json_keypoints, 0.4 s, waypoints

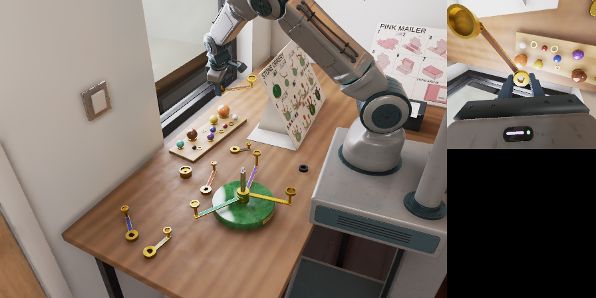R 602 -214 163, 15 -36 -92, 1 93 -36, 33. Base. Camera 80 883 758, 35 -74 -58, -91 -41 -3
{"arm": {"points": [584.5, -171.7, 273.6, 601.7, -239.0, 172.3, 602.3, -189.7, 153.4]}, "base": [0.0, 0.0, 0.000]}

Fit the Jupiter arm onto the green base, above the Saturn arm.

{"arm": {"points": [535.5, -64.7, 310.0, 561.8, -127.4, 210.6, 552.5, -112.6, 200.8]}}
